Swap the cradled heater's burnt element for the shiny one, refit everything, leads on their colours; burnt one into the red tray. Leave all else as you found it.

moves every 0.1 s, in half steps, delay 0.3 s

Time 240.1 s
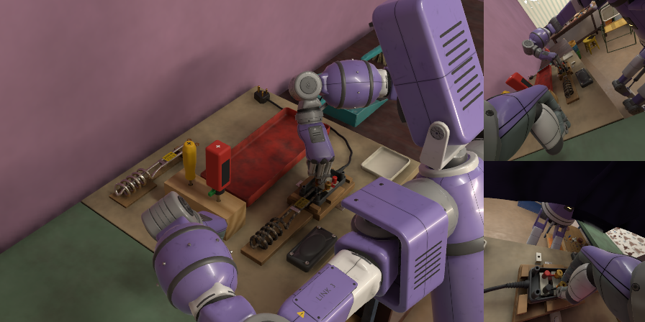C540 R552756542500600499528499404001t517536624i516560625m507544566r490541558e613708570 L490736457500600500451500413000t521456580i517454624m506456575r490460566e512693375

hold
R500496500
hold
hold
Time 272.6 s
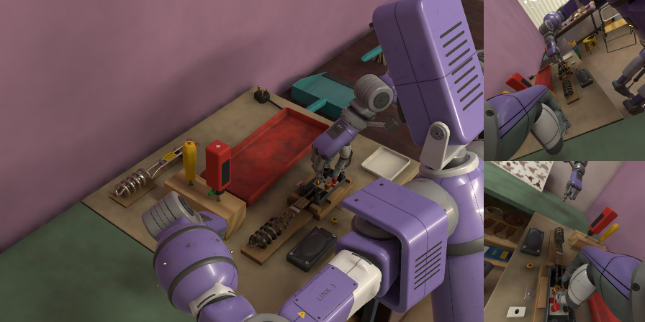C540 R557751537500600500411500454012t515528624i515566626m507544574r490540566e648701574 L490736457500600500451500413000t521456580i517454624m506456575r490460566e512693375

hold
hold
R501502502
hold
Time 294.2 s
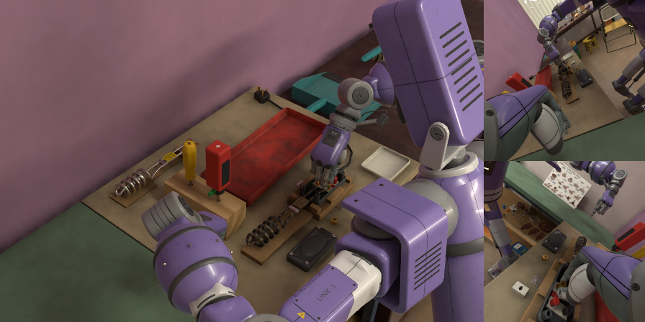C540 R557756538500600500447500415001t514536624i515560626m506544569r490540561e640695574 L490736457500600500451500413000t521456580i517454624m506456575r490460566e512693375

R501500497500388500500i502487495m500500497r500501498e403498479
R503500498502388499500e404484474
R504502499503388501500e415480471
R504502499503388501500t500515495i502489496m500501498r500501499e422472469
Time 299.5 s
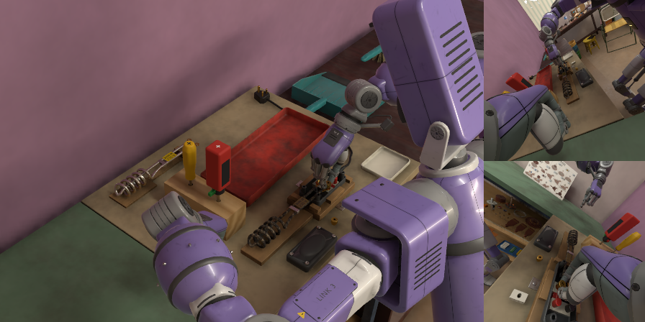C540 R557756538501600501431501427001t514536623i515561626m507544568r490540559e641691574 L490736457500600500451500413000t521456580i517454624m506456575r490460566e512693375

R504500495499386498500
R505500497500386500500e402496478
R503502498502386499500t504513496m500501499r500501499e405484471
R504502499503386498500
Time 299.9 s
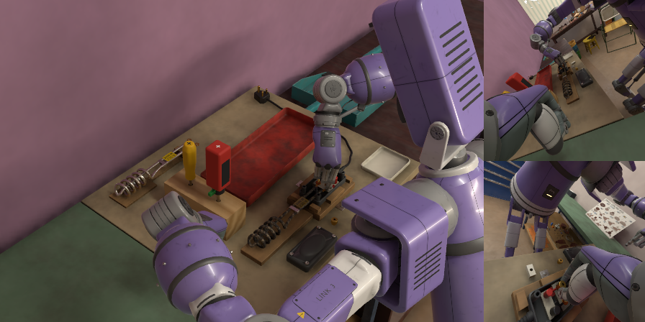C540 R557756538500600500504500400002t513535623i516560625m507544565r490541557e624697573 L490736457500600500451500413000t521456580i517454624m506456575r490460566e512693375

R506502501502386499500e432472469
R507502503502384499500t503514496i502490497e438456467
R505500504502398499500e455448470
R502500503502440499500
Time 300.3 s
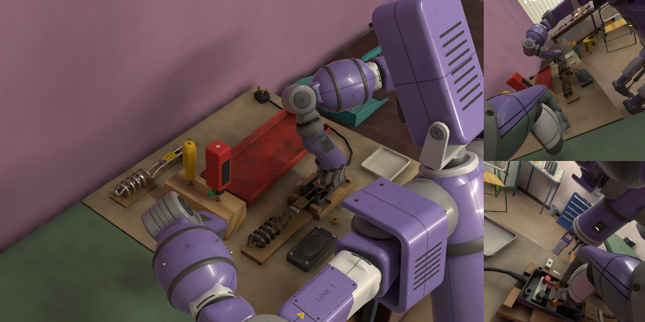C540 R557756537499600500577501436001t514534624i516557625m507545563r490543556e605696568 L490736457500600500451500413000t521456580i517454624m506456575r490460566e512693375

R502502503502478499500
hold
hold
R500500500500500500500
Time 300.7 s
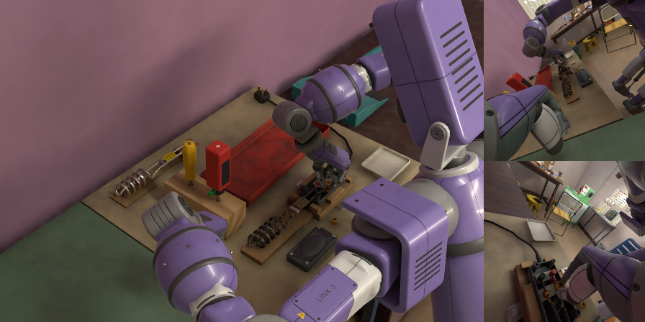C540 R558756537500600499600500499001t514535624i516557625m507545563r490543556e595687562 L490736457500600500451500413000t521456580i517454624m506456575r490460566e512693375

hold
hold
hold
R500500500
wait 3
R501502502502516499500t503512496i501491496
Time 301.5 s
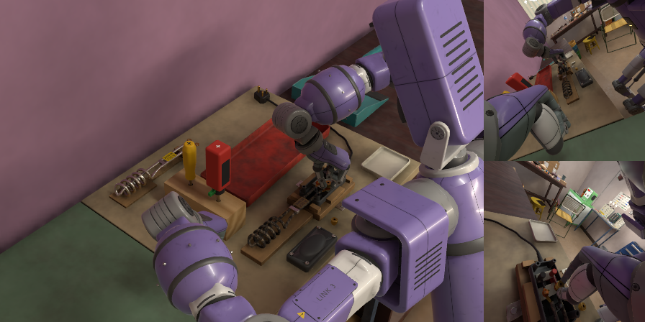C540 R558756536500600500600500501001t514535624i517558625m507545563r490543556e595687561 L490736457500600500451500413000t521456580i517454624m506456575r490460566e512693375

R502502503502536499500t501506498i500496498
R501502504500564500500t501500500i500501500e522508514
R499502503500588500500t501499500i500502501
R499500503500600500500t502499500i500503501e550508526
R499502503500602500500t502499500
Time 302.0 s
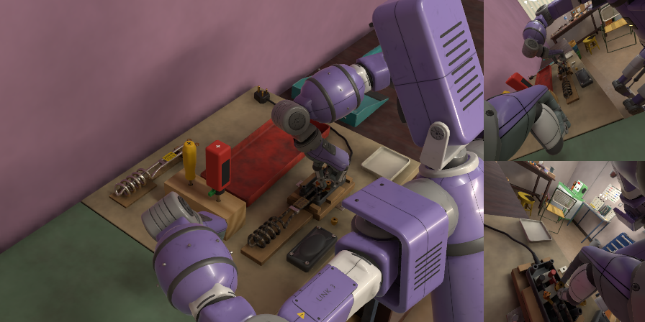C540 R558756537501600500599499483002t512534624i516557624m507545563r490543556e596688562 L490736457500600500451500413000t521456580i517454624m506456575r490460566e512693375

R499502503500602500500t502498500i499506501e571502529
R498502501500604500500i499507501
R498502501500602500500t502498499i499507500e584492523
R498502501498602501500t501499499
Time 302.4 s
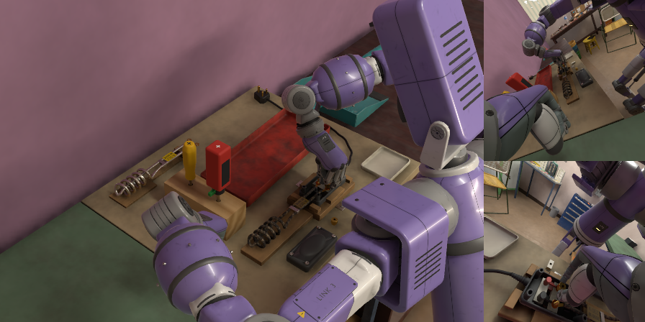C540 R558756537501600501563500422005t513531624i517558625m507545563r490543556e605690567 L490736457500600500451500413000t521456580i517454624m506456575r490460566e512693375

R499502503499602503500i499505501e590486514
R501502502501602502500i499503501
R501500502500600500500t500500501i500501501m500499502r500499502e577466498
R498498501498596501500i500498500m500499505r500498505
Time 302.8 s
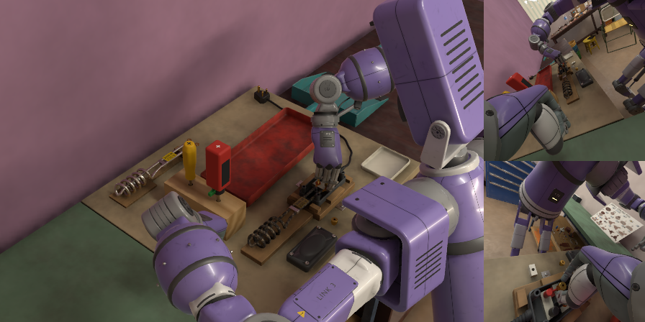C540 R557756537501600500492500400010t514529623i516563624m507545563r490543556e622689573 L490736457500600500451500413000t521456580i517454624m506456575r490460566e513692375

R500498500498578501500
R504500499500556500500t503499501m500500502e514446485
R503502501501546502500t502498501m500500501
R501502502502544499500t502496501
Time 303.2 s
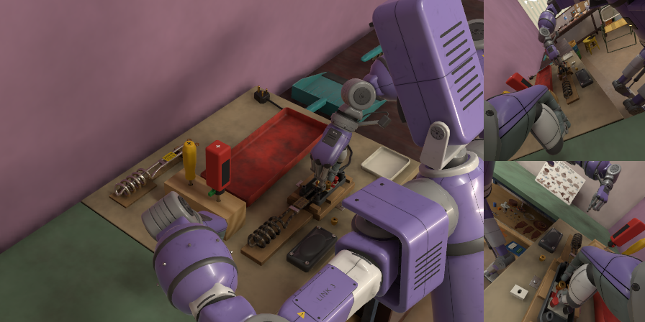C540 R557756538501600500428501431008t512531624i516565626m507544566r490541559e638682573 L490736457500600500451500413000t521456580i517454624m506456575r490460566e512693375

R501500502502542499500m500500502e476436475
R502500499500538500500t500499500r500500501e496476491
R502500496497538499500m499500502r500500503e520526511
R502500499499538498500m499500502e532556522
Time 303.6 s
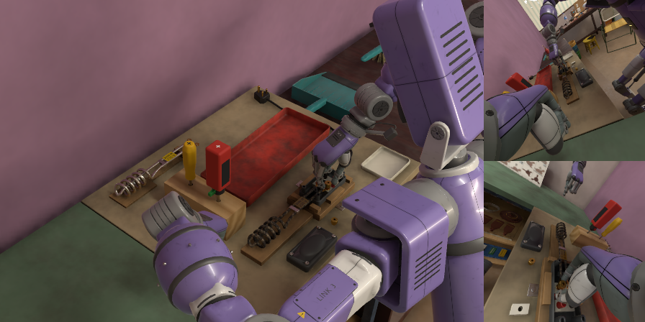C540 R558756538501600501408501460009t515529625i516564625m507544568r490541560e638669569 L490736457500600500451500413000t521456580i517454624m506456575r490460566e512693375

R501500502500538500500t504499500e532564522
R501500502501536502500m500500502
R503502501500522500500t505497501e507530507
R502502499t506496501
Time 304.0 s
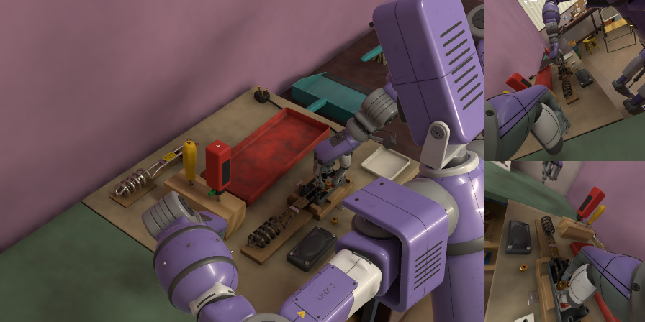C540 R558756538501600500401501486008t511531624i516564626m506544570r490541563e640671570 L490737457500600500451500413000t521456580i517454624m506456575r490460566e512693375

Rt504496501
hold
Rt500501501i500496500m500500503r500499503
R499502503500498500500t499504500i500495500e504512502
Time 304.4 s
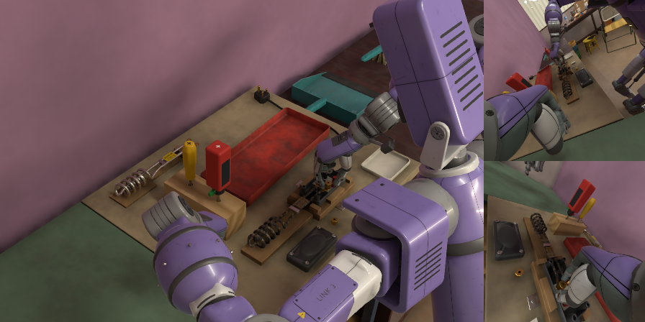C540 R558756538500600500400500499009t516530624i516564626m506544572r490541563e643677572 L490736457500600500451500413000t521456580i517454624m506456575r490460566e512693375

R499502503500496500500i500495500e504514502
R499504503502492499500t499506500i500500499e505516504
R501504502500486500500t499505500i500500499e506510501
R502504503500474500500t499505500e514514503
R501504504500462500500t500506500
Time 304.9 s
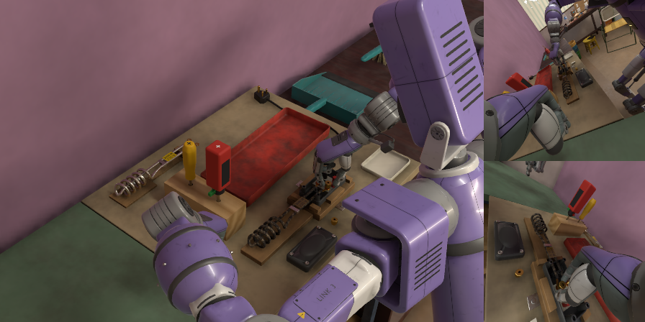C540 R558756538500600500400500497006t516531625i515562626m506544574r490540566e643678572 L490736457500600500451500413000t521456580i517454624m506456575r490460566e512693375

R499504503500452500500t499504500e497496499
R498504504500444500500t499505498i501494498m500500499r500500499e492516503
R498504504500440500500t499509496i502489497m500500497r500500497e498554511
R497504502500428500500t499513494i502485495e490578514
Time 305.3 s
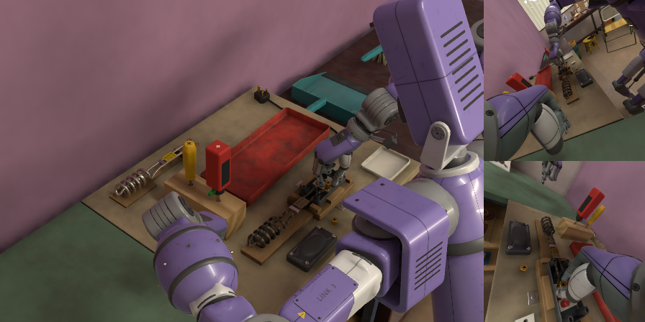C540 R558756538500600500402500479003t516536625i515563625m506544575r490540566e645680572 L490736457500600500451500413000t521456580i517454624m506456575r490460566e512693375

R498502501498414501500m500500497r500500497
R499500498498404501500i502487496m500500497r500500497
R498500497498396501500m500500497
R499500496500390500500t500513496m500500497r500500497e407520496
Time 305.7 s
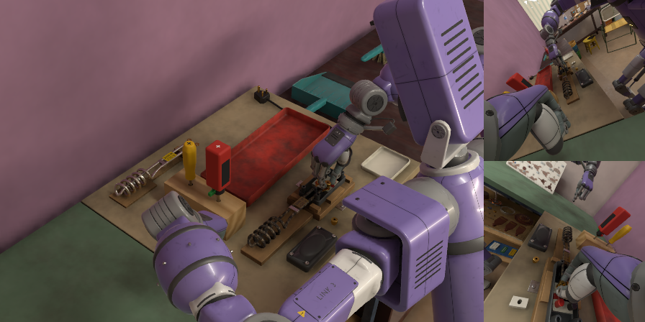C540 R557756538501600501422501438001t517537624i516562625m506544572r490540564e643688574 L490736457500600500451500413000t521456580i517454624m506456575r490460566e512692375

R499500496500388500500
R499500496500386500500m500500497r500501497e395504482
R501500497500386500500e401492476
R502502496502388499500e406482470
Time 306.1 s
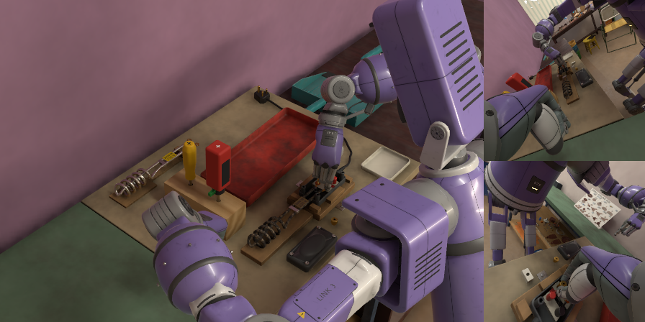C540 R557756538500600500486500401001t516536624i516561625m506544569r490540561e628697574 L490736457500600500451500413000t521456580i517454624m506456575r490460566e512693375

R503502498502386499500t500515495i501490497m500500497r500501498
R503502498502386499500e426474466
R502502496502386499500e437454466
R505502497503402501500m500501498r500501499e455448470
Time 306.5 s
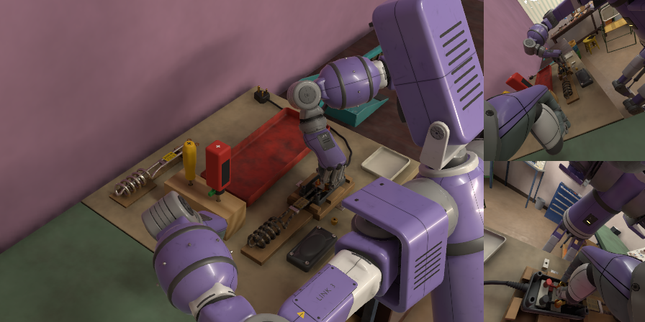C540 R557756537499600499564500423002t516535625i516559625m507544566r490541558e608696569 L490736457500600500451500413000t521456580i517454624m506456575r490460566e512693375

R504500499502442499500
R504500499502482499500
hold
hold
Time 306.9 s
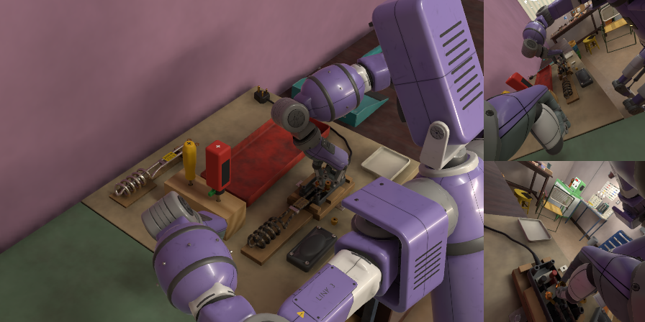C540 R557756537500600499600500493002t517534625i516559625m507544564r490542556e596688562 L490737457500600500451500413000t521456580i517454624m506456575r490460566e512693375

R502500499500500500500
hold
hold
hold
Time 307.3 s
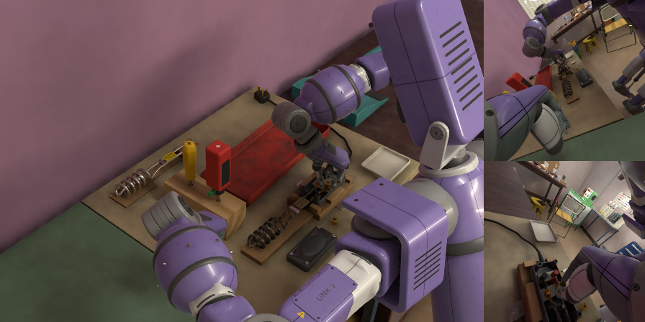C540 R557756537500600500600500501003t517534625i516559625m507545563r490543556e595687561 L490736457500600500451500413000t521456580i517454624m506456575r490460566e512693375

R503500501502518499500t499512496i501493498
R504502499502538499500t499504499i500498499
R504502499502564499500t500499500i500501500e522508514
R503500501502586499500t501499500i500502500
R501500502503598501500t501499499i500503500e550508526
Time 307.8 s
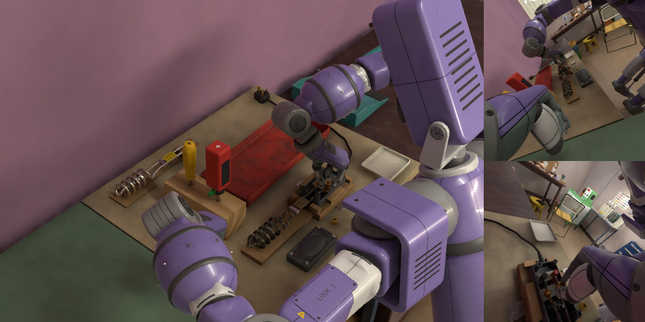C540 R557756537500600499600500497003t517534625i516559625m507545563r490543556e595687562 L490736457500600500451500413000t521456580i517454624m506456575r490460566e512693375

R499502503502604499500t501499499i499504500e561504528
R501502504502604499500i499504500
R499500503500602500500t501499500i499504501e577498527
R499500503500604500500i499505501
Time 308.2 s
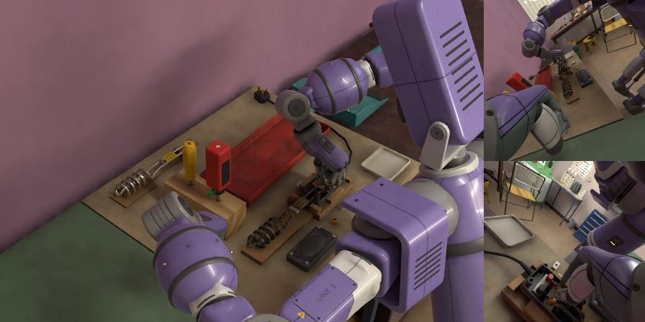C540 R557756537500600500582500443007t516530625i516560624m507545563r490543556e602689566 L490736457500600500451500413000t521456580i517454624m506456575r490460566e512693375

R501500504500602500500e590486518
R499502503500602500500
R499502503500602500500t500499500i500501500m500500501r500500501e586476504 Le500496500
R501502502500602500500t498499500i500498500m500499505r500498505
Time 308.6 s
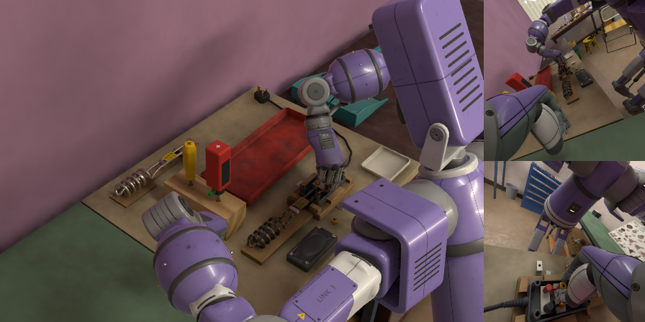C540 R557756537501600500521500402009t517530624i515564625m507545562r490543556e617689572 L490736457500600500451500413000t521456580i517454624m506456575r490460566e512694375

R503498501501596502500t499499500e562454491
R504498499501578502500m500500502
R503500498500560500500t504497501m500500502r500500501e510440483
R503502501500552500500t504496501
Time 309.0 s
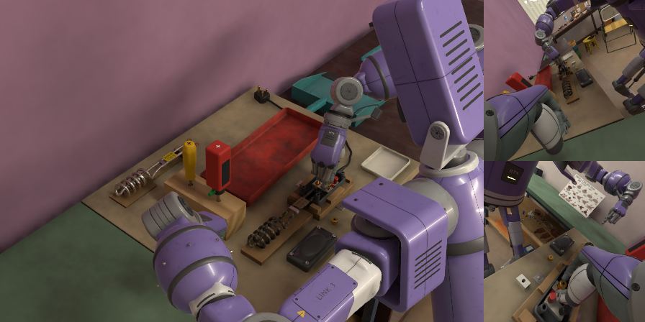C540 R557756538501600500447501415010t515530624i515565625m507545564r490542557e635684573 L490737457500600500451500413000t521456580i517454624m506456575r490460566e512693375

R501502502500548500500e468406464
R501498502500540500500t500499500m500500502r500500501e462416463
R503498498500532500500r500500502e490468485
R502500496500530500500m500500502
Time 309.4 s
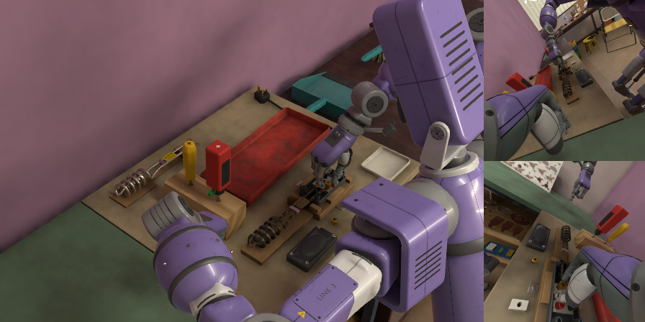C540 R558756538501600500413501451010t516529625i515564625m507544567r490541561e639671570 L490736457500600500451500413000t521456580i517454624m506456575r490460566e512693375

R502502499500530500500
R503502501502530499500e530558523
R502502499502530499500t505498501e524560520
R502500499500528500500t506498501
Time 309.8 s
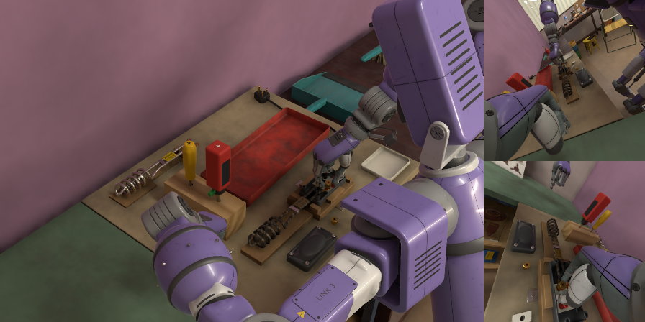C540 R558756538500600500403500475009t513529624i515564625m507544569r490541562e636664567 L490736457500600500451500413000t521456580i517454624m506456575r490460566e512692375

R503500501500518500500t507497501e511530509
Rt508495501
hold
hold
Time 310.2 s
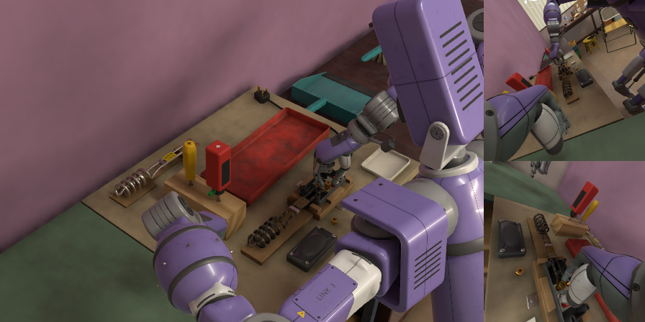C540 R558756538500600500400500496007t512532624i515564625m507544570r490541562e641674571 L490736457500600500451500413000t521456580i517454624m506456575r490460566e512693375

R498502501500498500500t498503500i500499500m499500504r500499504
R498502501500496500500t496505500i500497501e501510502
R501502502500492500500e509514503
R499502503500486500500t497505500i500496500e509514503
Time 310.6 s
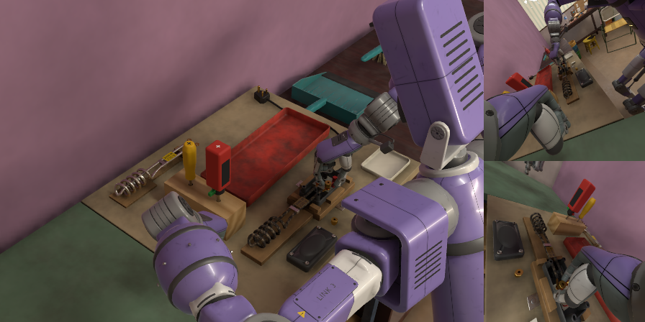C540 R558756538500600500400500499011t519528624i515564625m507544570r490541562e642676571 L490736457500600500451500413000t521456580i517454624m506456575r490460566e513693375

R499504503500476500500t499505500i500499500m500500501e509514503
R499504503500464500500t499505500e509516503
R501504502500452500500t499505500e504514502
R499504503500444500500t499504499i502491498m500500499r500500499e502530506
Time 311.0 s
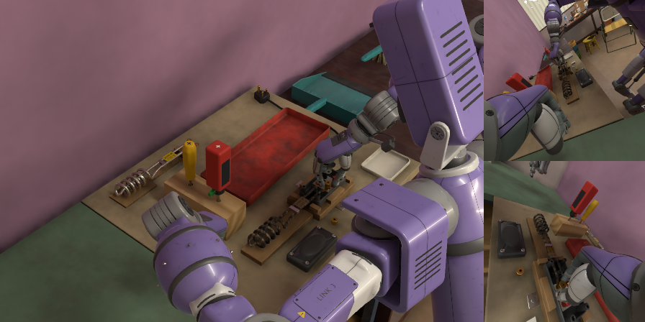C540 R558756538500600500400500493006t516532625i515562626m506544574r490540566e643678572 L490736457500600500451500413000t521456580i517454624m506456575r490460566e513693375

R497504502501440502500t499508497i503485496m500500497r500500497e500550510
R497504502500432500500t499512495i503481494e491570511 Le500500500
R500502500498416501500t500513495i502484494m500500497r500500497
R500500500498402501500m500500497r500500497
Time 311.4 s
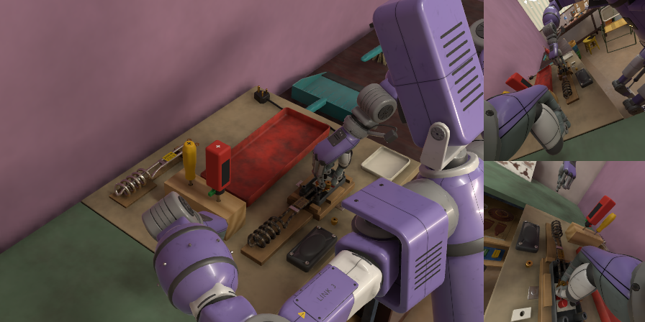C540 R558756538501600501408501461002t517536625i515563626m506544574r490540566e644681572 L490736457500600500451500413000t521456580i517454624m506456575r490460566e513693375

R500500500498394501500m500500497
R499500498500390500500m500500497r500500497
R499500498500388500500e398512490
R501500497500388500500t501514495m500500497r500501497
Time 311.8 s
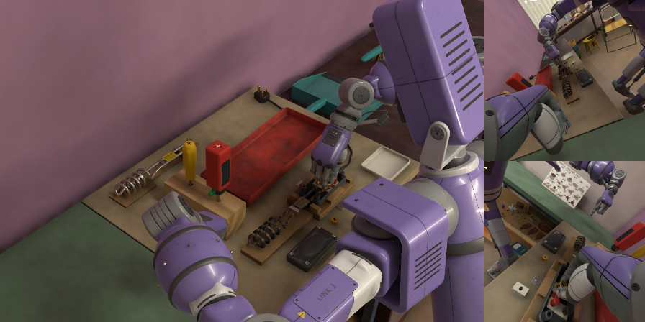C540 R557756538500600501446501416001t516536624i515560626m506544571r490540562e638694574 L490736457500600500451500413000t521456580i517454624m506456575r490460566e512693375

R502500499500388500500e404490477
R502502499502388499500e407482472
R502502499503388501500i502488496m500500497r500501498
R503502501503388501500e432472469
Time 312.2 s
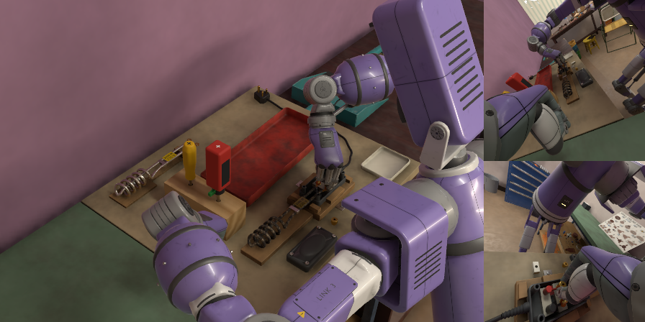C540 R557756538500600500525500403002t516535624i516559625m506544568r490540559e618698572 L490736457500600500451500413000t521456580i517454624m506456575r490460566e512693375

R503502501503388501500e437448466
R503502501502398499500t499514495m500501498r500501499e451448468
R503500501502440499500
R503500501500480500500
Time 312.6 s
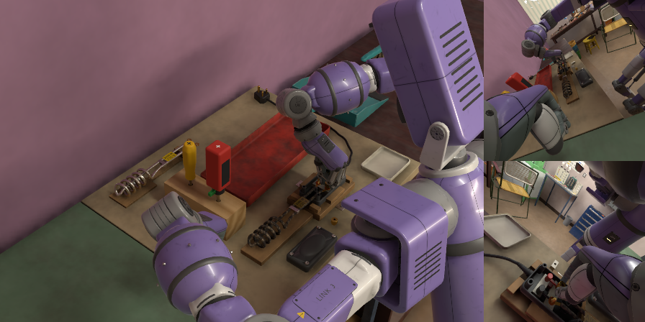C540 R557756537500600499589500454002t518534624i516559625m506544564r490542557e601694566 L490736457500600500451500413000t521456580i517454624m506456575r490460566e512693375

hold
hold
R500500500500516500500t499511497i501492497
R500500500500536500500t500503499i501498499
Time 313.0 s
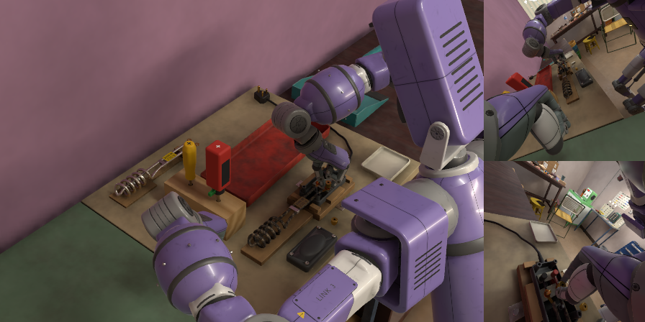C540 R558756537500600500600500501003t517534624i516558625m506545562r490542556e595687561 L490736457500600500451500413000t521456580i517454624m506456575r490460566e512693375

R500500500500564500500t500499500i500501500e525506515
R500500500500588500500t501499500i500501500
R500500500500600500500t501499500i499502500e550508526
R498502501500600500500t501498500i499503500
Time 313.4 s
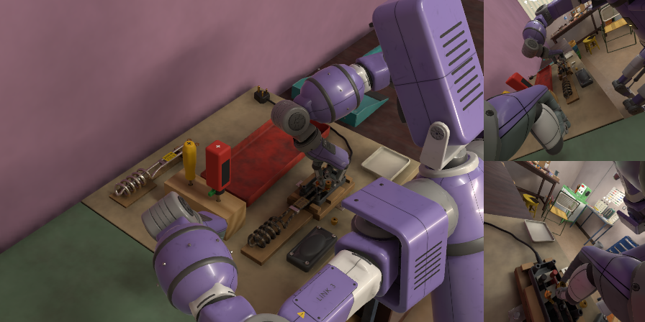C540 R557756537501600500599499489004t516533624i516559625m506545562r490542556e596688562 L490736457500600500451500413000t521456580i517454624m506456575r490460566e512693375

R498502501500602500500t501497500i499505501e567498527
R498502501500600500500t500498500i499504501 Le500504500
R499502503500598500500i499505501
R501502502500598500500i499503500e589492519
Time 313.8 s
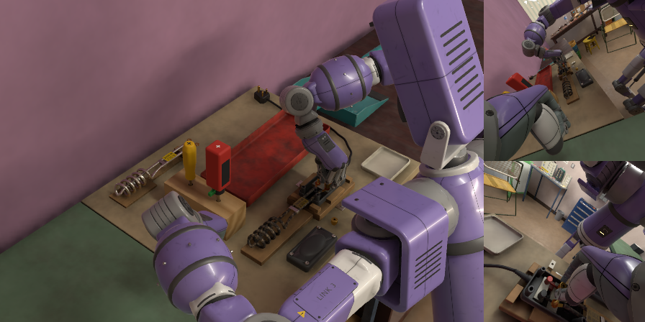C540 R557756537501600500569500428007t517531625i516560625m506545562r490542556e605690567 L490736457500600500451500413000t521456580i517454624m506456575r490460566e513692375

R499502503501598502500i499504500
R499502503501602502500e586474504
R501500502501600502500t499500500i500500501m500500503r500499504
R501498502500598500500i500499500m500500504r500498505e562452491
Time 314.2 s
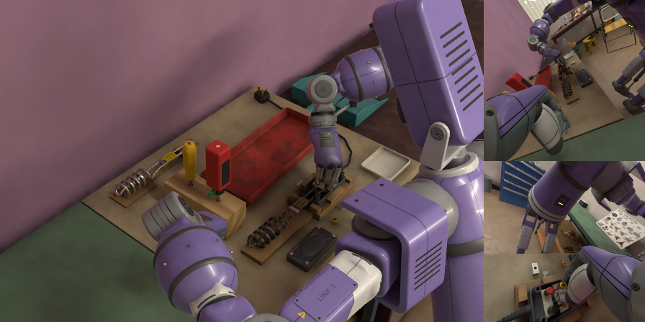C540 R557756538501600500502500400010t517529625i515563625m506545562r490542556e622689573 L490736457500600500451500413000t521456580i517454624m506456575r490460566e512693375

R503500498498576501500r500499504
R503500498500558500500m500500502
R505502497502550499500t507498500i500499500m500500502e489424476
R503502501502548499500t505496500
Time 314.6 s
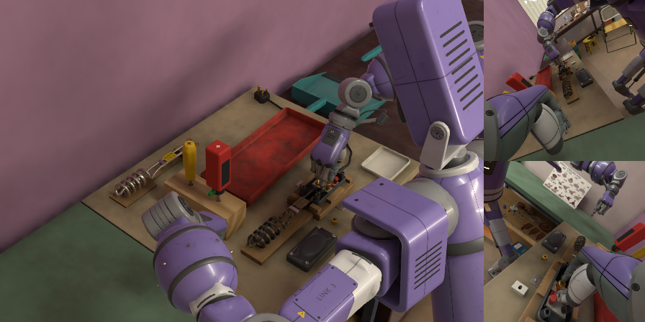C540 R557756538501600501433501426010t513530624i515565626m506545564r490541559e638681573 L490737457500600500451500413000t521456580i517454624m506456575r490460566e512693375

R503502501500542500500m500499501e462416463
R502500499500534500500t499499500m500500502r500500502e486466483
R502500496499530498500t500500501m500500502
R502500499500530500500m500500502e534554525
